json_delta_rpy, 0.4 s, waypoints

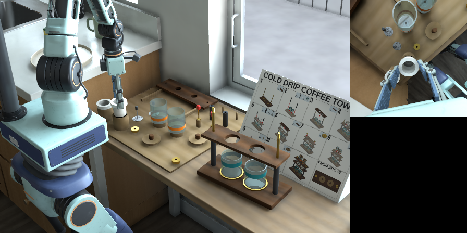R 345 169 871, 0 0 -100, -49 -87 0, 61. Base. Camera -690 -1292 1881, 57 63 -53, 73 -69 -4

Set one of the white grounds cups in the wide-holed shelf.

{"arm": {"position": {"x": 21.6, "y": -33.7, "z": 54.4}, "rotation": {"roll": -0.1, "pitch": 0.0, "yaw": 0.5}, "grip": 0.36}, "base": {"forward": 0.1, "left": 0.0, "turn_left": 0.0}}
